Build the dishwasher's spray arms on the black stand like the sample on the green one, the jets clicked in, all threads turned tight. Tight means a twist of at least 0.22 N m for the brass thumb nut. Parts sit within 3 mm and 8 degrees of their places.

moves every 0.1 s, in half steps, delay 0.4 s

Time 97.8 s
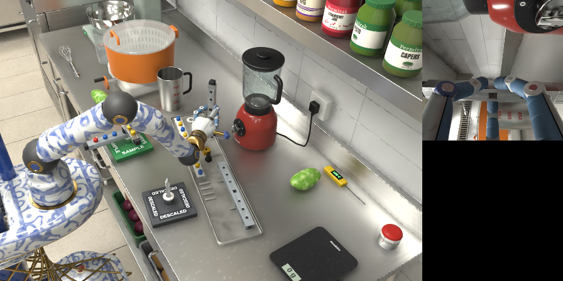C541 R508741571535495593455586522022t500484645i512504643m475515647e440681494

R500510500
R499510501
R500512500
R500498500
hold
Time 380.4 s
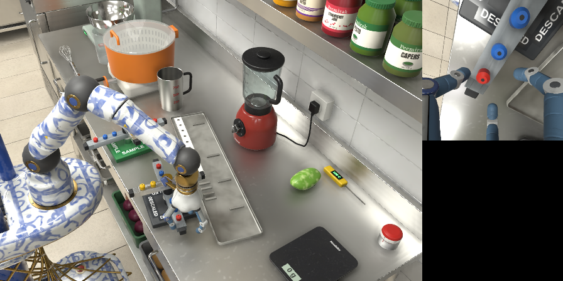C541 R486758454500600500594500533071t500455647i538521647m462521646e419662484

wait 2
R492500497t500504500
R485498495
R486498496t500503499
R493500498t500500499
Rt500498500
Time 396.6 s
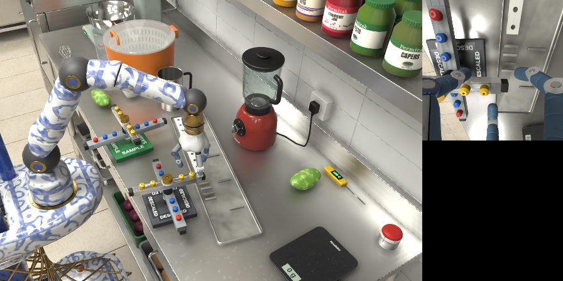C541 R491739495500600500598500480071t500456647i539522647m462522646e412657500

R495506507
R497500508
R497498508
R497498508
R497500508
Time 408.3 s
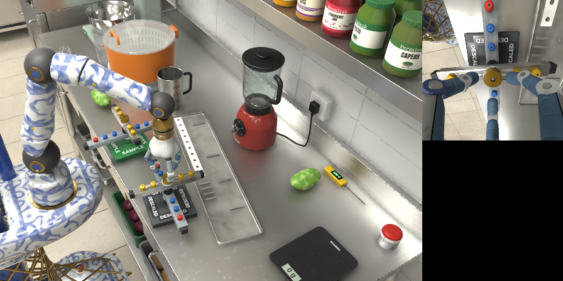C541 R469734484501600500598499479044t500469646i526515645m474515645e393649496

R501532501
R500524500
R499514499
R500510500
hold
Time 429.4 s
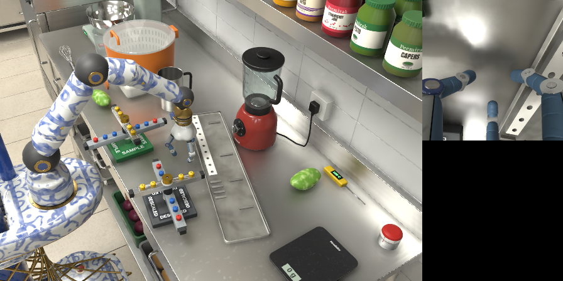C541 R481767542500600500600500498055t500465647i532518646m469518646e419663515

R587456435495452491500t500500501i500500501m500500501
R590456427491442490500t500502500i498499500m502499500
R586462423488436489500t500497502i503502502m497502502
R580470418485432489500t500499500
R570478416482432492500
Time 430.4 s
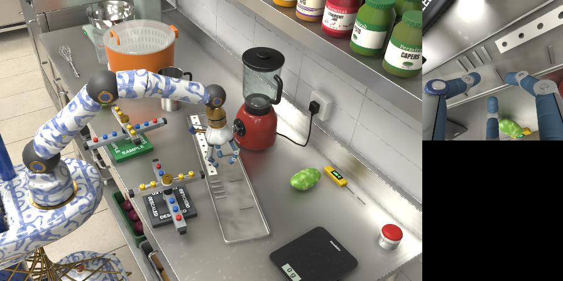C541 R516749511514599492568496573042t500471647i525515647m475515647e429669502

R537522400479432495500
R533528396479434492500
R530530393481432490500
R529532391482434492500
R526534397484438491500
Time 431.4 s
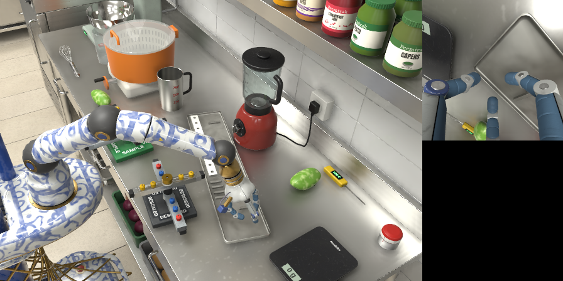C541 R535759459539592490459527587042t500471646i525515647m475515647e434679474

hold
R499500496
hold
hold
R497514503
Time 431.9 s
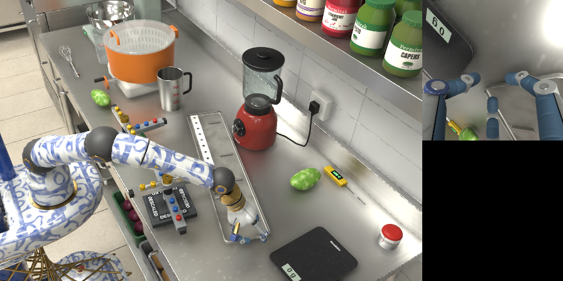C541 R538764445545589495439535571042t500471646i525515647m475515647e433686461

R495528507
R497528508
R498518510500500503500
R498508513501498504500
R496502517
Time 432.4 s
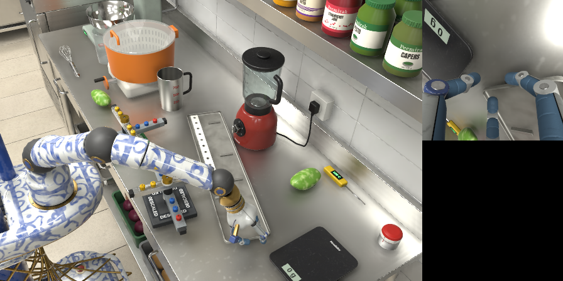C541 R538766446545589495439535572042t500471646i525515647m475515647e433686460

R491500516501498504500
R485500516501500504500
R480500520503500506500
R475500525503498506500i500503500
R474500528501496507500i500504500
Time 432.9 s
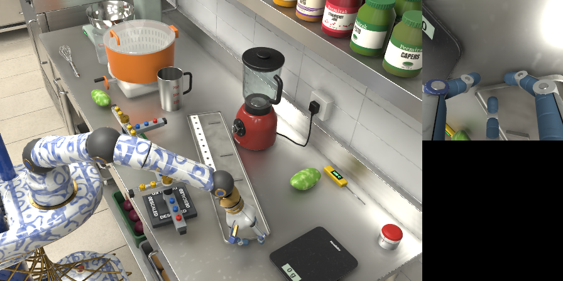C541 R537769449543590496438533571041t500471646i525513647m475515647e434687461

R476500527502498509500i500504500
R479500530502498509500i499504500
R481500533501498507500i499505500
R483502534501498507500
R484500533503498506500
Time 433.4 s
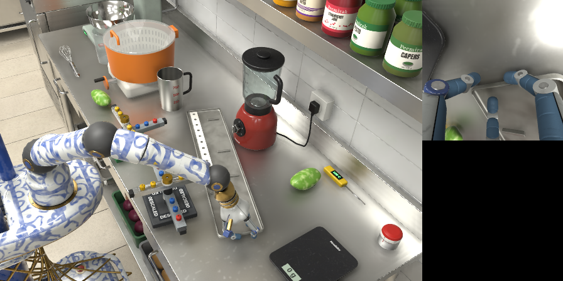C541 R531770455538592498435529570041t500471646i526512646m475515647e432684463

R487500530503498506500
R489500523501498504500
R494500514i498504500
hold
R500500500501500501500
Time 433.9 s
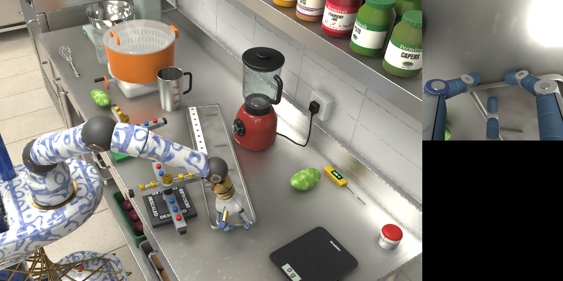C541 R527770463533594500432524569042t500471646i526514646m475515647e431681465

R500500500i498502501
Ri499501501
R500500503
R500502508
R498502515500500503500i500501500
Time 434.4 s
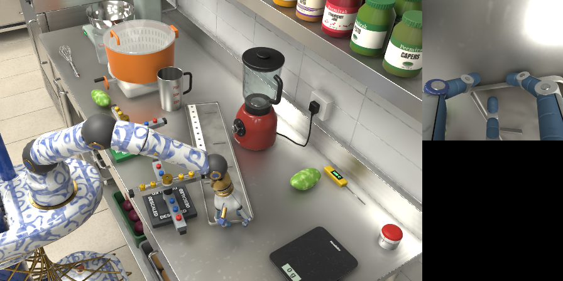C541 R525770465531595501431522569042t500471646i525517646m475515647e431680466

R496502525501498504500i500501500
R494502535500498506500
R493502544501496507500
R495502548501496507500
R496502549502496509500
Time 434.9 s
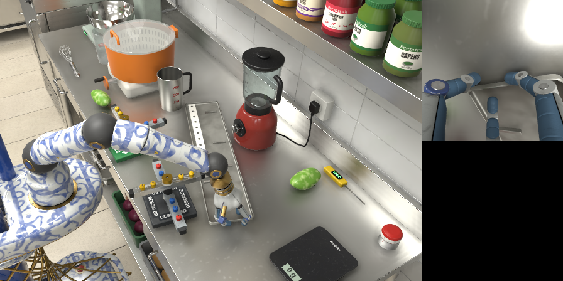C541 R525770467530595501430521569042t500471646i525514647m475515647e432680467

R497502548501496507500i499504500
R501502550501496507500
R501502550500496506500
R501502550500496506500
R501500550i499504501
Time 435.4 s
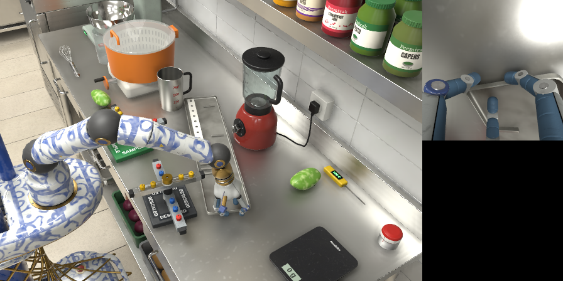C541 R524771478524597503427516566042t500471646i525513647m475515647e434680471

R501500550501496501500
R499500549500496500500
R497502548500496500500
R496502549500494497500i498504500
R494500551500494497500
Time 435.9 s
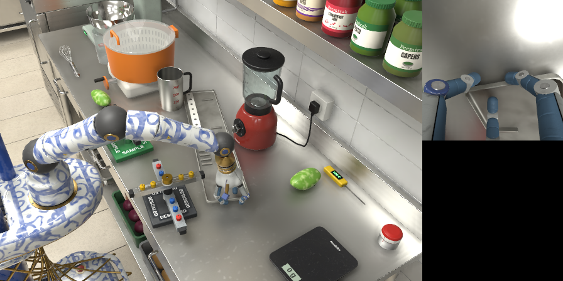C541 R524771491519598503424513564042t500471646i526514647m475515647e437682477

R493500549500494497500
R495500545500494497500
R494500538500496497500
R494500532500496497500
R494502529i494506500
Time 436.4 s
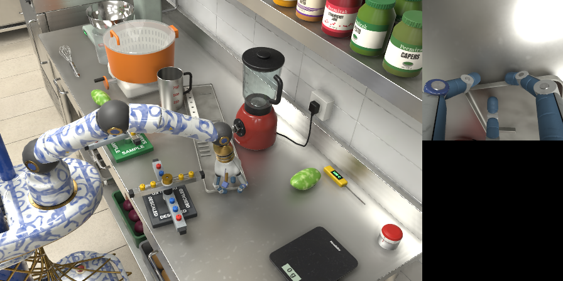C541 R524771503520598504421514560042t500471646i525515647m475515647e438681483

R496502522i491508500
Ri487511500
Ri485513500
Ri483514499
R498502510i481515499
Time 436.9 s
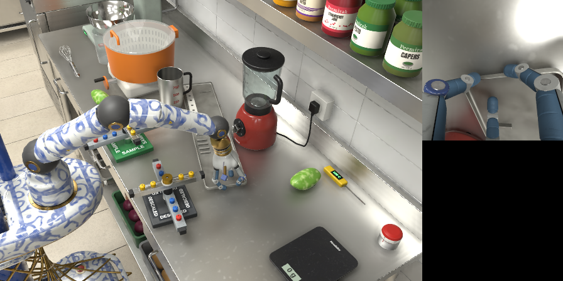C541 R523770510522598504419516556046t500471646i535505647m475515647e437679486

R500502503i480516498
R503502495i479517498
R505502488i479517497
R502502485i481516497
R500500492i483516496
Ri485514496
Ri488513497
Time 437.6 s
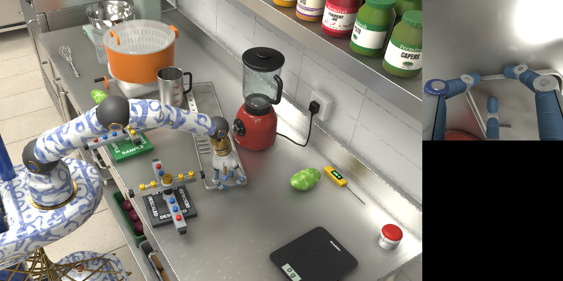C541 R523771509522598504419516556044t500471646i531508647m475515647e437679486

hold
R500498506i490511498
R501500499501500501500
R503500492501498504500i491510498
R510498493499500511500i492510498
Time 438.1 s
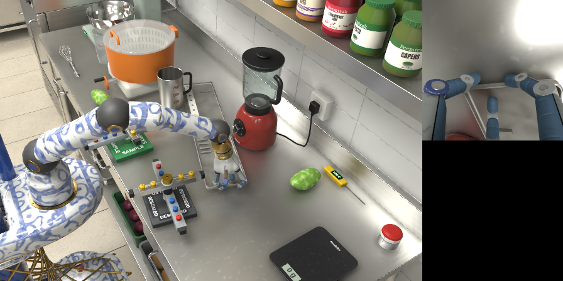C541 R523771506522597504419516556041t500471646i521516646m475515647e437680484

R517498498496500517500
R528502504496500517500i496506498
R531504505496502517500i497503499
R521504497i498501499
R512502489i498498499
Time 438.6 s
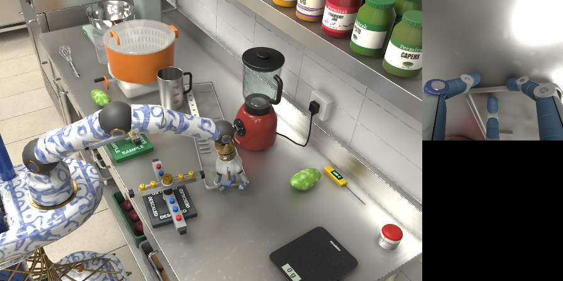C541 R525771504517599504417512555042t500471646i518523646m475515647e439682484

R504502480i499497499m498499500
R500502473i503494501
R498502467i506493501m499499500
R498502462i506493501
R500504457i505494501m505496499
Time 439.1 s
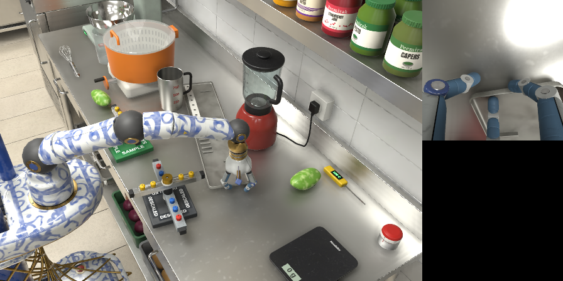C541 R530771504508600502417505555043t500471646i517525645m476515647e447694488

R500504457
R498504462m508494498
R498504464m509493498
Rm510493498
Rm510493498
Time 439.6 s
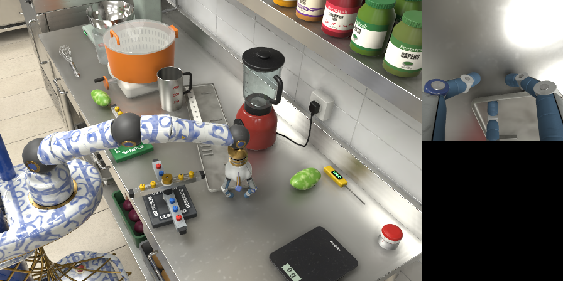C541 R529771496508600503417505555046t500471646i524515646m469518647e446693484

Rm510494498
hold
hold
hold
hold
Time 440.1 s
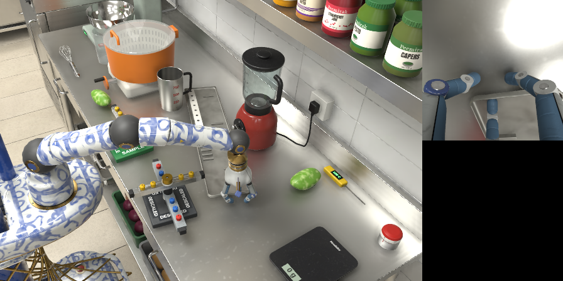C541 R529771492508600503417505555042t500471646i525514647m474514646e445693481

R500500494m503499500
Rm501500500
hold
Rm499500500
Rm498501501
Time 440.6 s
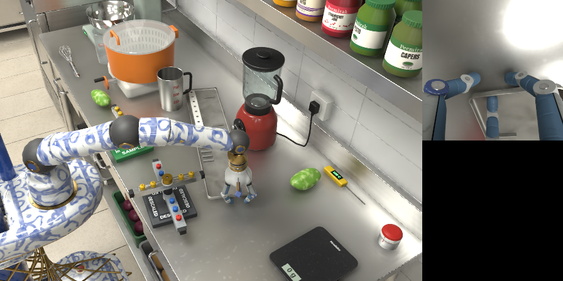C541 R529771491508600502417505555038t500471646i525514647m479512645e445693481

Rm497501501
R507500505500504494500m497502501
R518498514505516482500m496502501
R521496521507520478500m496502501e484476491
R512498519
R502500517
R493502517
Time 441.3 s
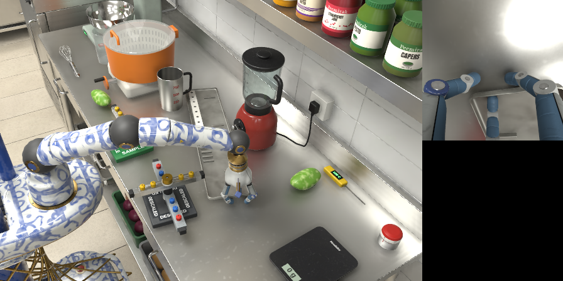C541 R529771491509600502418507556039t500471646i525514647m478513646e445692481

R490502519
R489500526500496500500i500503500
R487500530
R485500532501496499500i500506501
R485500532501496499500i499506501
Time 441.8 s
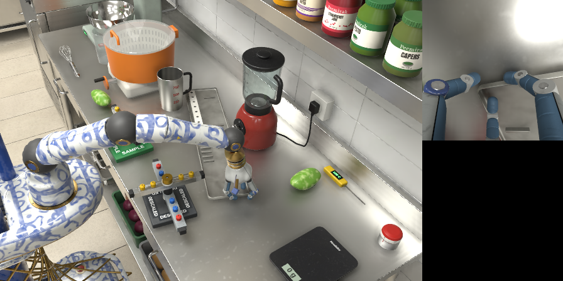C541 R532771495519598503424513564041t500471646i525512646m475515647e443689481

R485500532500496497500i499507501
R487500533499496499500i498507501
R488500532500496497500i498508500
R490500531501496499500i498507500
R490500525501496499500
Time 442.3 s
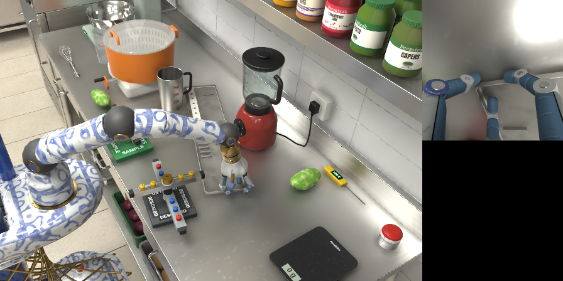C541 R529771502520598504422513561042t500471646i527511646m475515647e441685483

R493502519
Ri498504501
R500502503500500500500
hold
Ri499503501
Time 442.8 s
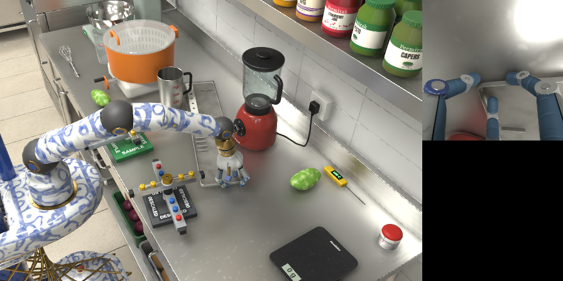C541 R526771510521598504420515558043t500471646i526516646m475515647e440682486

R500502500i500502500
R498502504
R496502517500498497500i500501500
R494500529500496497500i501501501
R492500542500496497500
R492500548500496494500
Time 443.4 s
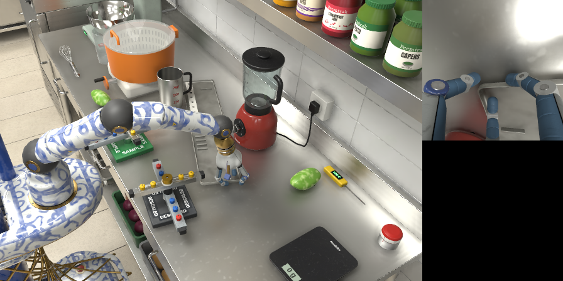C541 R525771511521598504419515557042t500471646i524517647m475515647e440682486

R490500549500496492500
R490500549502496490500
R492500551501496489500i498504500
R494498551501496489500i498505500
R496498549501496489500
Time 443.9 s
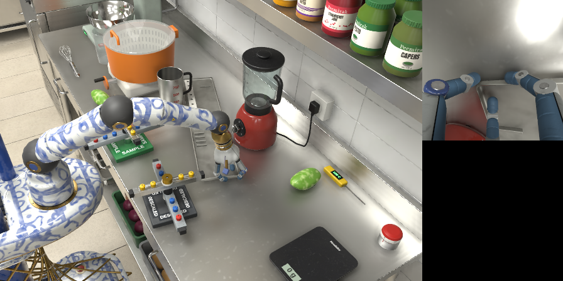C541 R524770518524597505418517555042t500471646i526514647m475515647e439680490

R496500549502498487500
R499498549502498487500
R499498547501498489500
R501500537500498492500
R499500523
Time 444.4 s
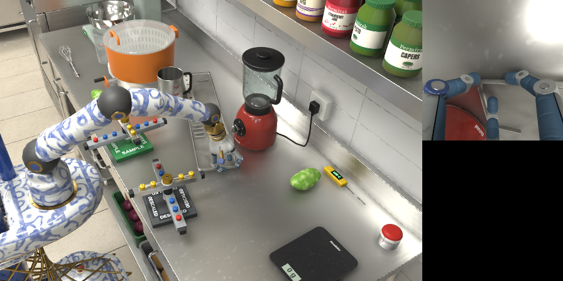C541 R523770531532594506418525552042t500471646i525514647m475515647e437677496

R494500503
R481500493
R459498491500500494500
R455498503500500492500
R467498527501500489500i501501501
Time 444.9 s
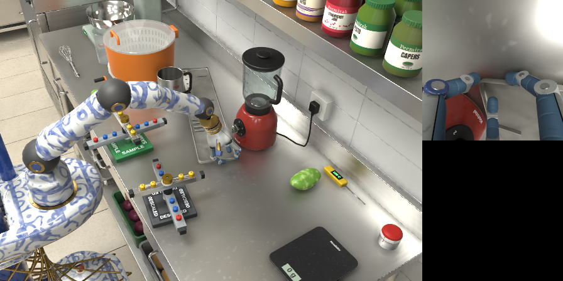C541 R523770540540592507420531551042t500471646i525515647m475515647e435676502

R485500546502500487500
R490498555502498487500
R491498553502498487500
R490500555499498487500
R487500555496496487500i498503500
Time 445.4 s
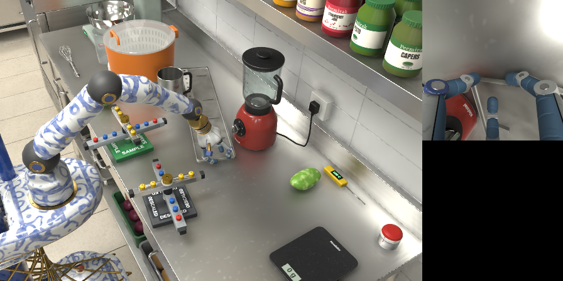C541 R515769541545589507421535551042t500471646i526515647m475515647e429669504

R486500556495494488500
R486500550495494488500
R489500542495494491500
R494500529496496493500i498503499
R499500514
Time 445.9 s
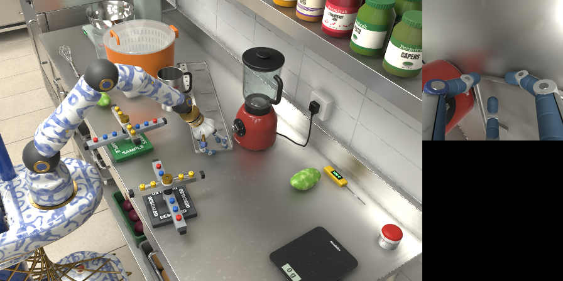C541 R513769555554584508425544549042t500471646i526514647m475515647e424667517

R500500506
hold
Ri499502500
R501500507499498499500
R502500517497498497500i499501500
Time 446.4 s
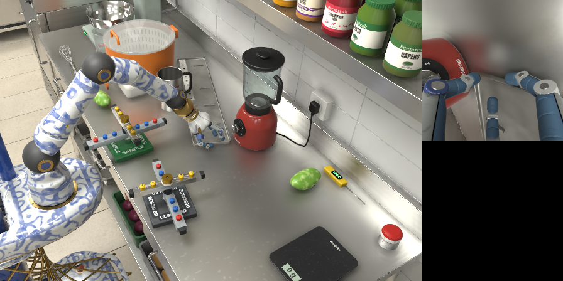C541 R511769563559580507426551544042t500471646i525515646m475515647e420668526

R503500530496496498500i499500501
R505500541495494497500
R509502546
R510502547497494497500
R513502547499494499500
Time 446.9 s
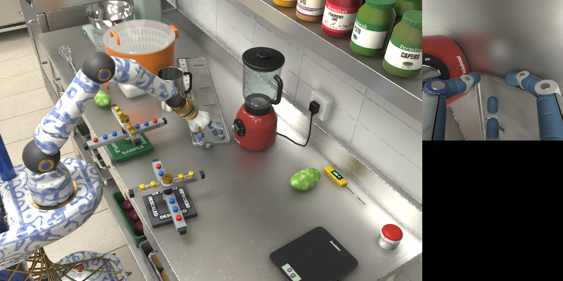C541 R511769565560579507426552542043t500471646i526515646m475515647e420668527

R516500545500494500500i498502499
R517500543501494501500
R516500542503492500500i497503499
R518500541504492502500
R520500541504494502500
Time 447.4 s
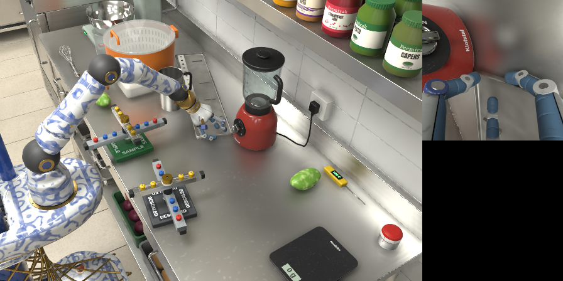C541 R514769577561579507425555536042t500471646i526514647m475515647e423673531

R520500541504494502500
R517500543506494500500i497501500
R518500541507494502500
R518500541507496502500i497501500
R518500541507496502500
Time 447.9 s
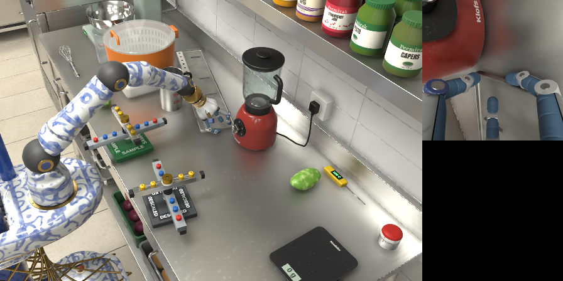C541 R519769588559580512422553533042t500471646i525515646m475515647e429679533

R516500545507496502500
R515500543506498500500i498501500
R512500543506498500500
R509500543507500502500
R507500544508500500500
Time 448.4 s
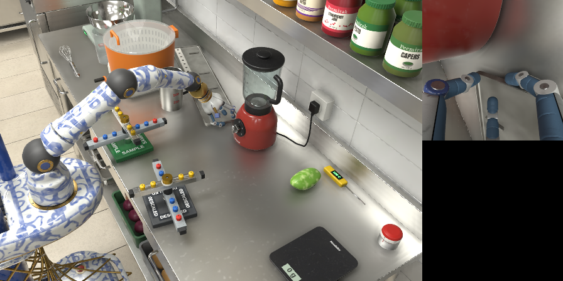C541 R523769598557580519419550532042t500471646i525515647m475515647e434687534

R505502544508500500500
R502500544510500502500
R501500540508502503500
R500500533507502502500
R499500523506502500500
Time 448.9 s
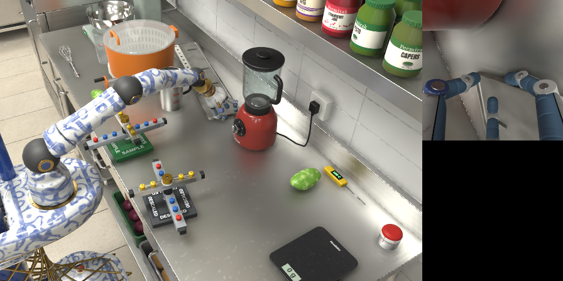C541 R526768610556580523418547534042t500471646i525514647m475515647e437696539

hold
hold
Ri499503500
hold
hold
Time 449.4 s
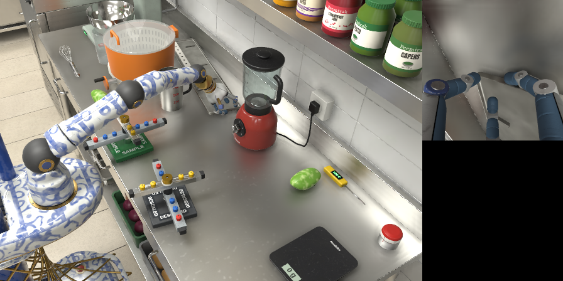C541 R526768618554579527418543537042t500471646i525513647m475515647e437704543

R497500511504500502500
R493500519505502503500
R493500517504502502500
Ri499504500
hold
hold
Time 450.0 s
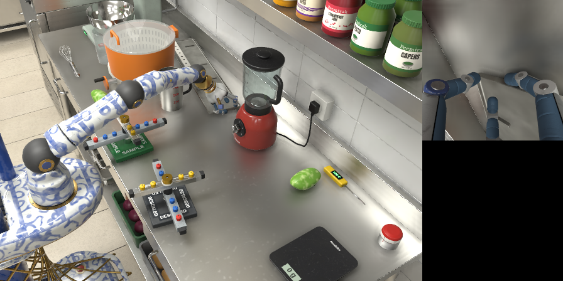C541 R526768619554579528418543538042t500471646i525514646m475515647e437704544

hold
Rt500499500i501504501
R500494492499500499500t500497500i504505501m498501500
R501486483496498498500
R496472477496498498500i504502500m498501500
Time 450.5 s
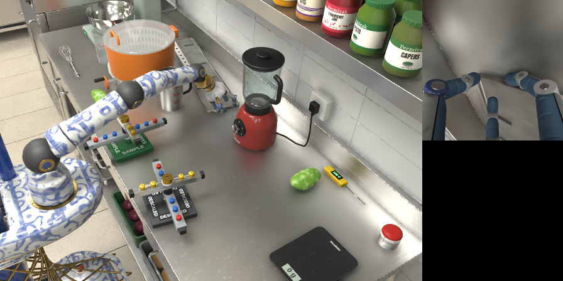C541 R526768621554579529418542539042t500471646i524515646m475515647e437705545

R489462475497500500500i501498500
R478466466497506503500
R471476456495512507500
R464478436494518511500i500499500
R458472420492522515500
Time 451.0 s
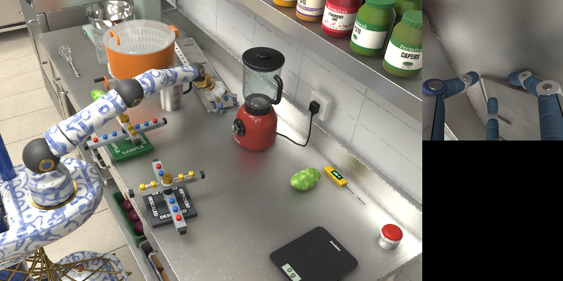C541 R525766618554579528418543537048t500468646i528519647m473515647e436701543

R452466404493524517500
R452462393493526517500
R454460386495524518500
R457458386496522520500
R458458384498522518500
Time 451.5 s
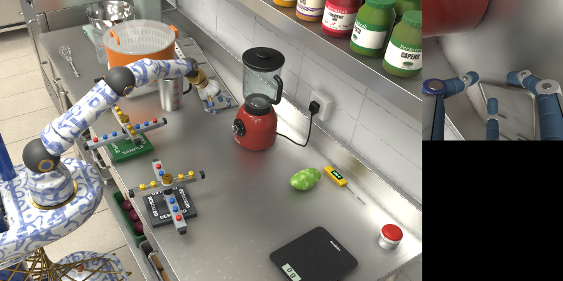C541 R517758604552583519420539545048t500468646i528517647m473516647e431684535

R460460383499520520500
R461460382500518518500
R464462382502518520500
R461464382503518519500
R463466380503518519500
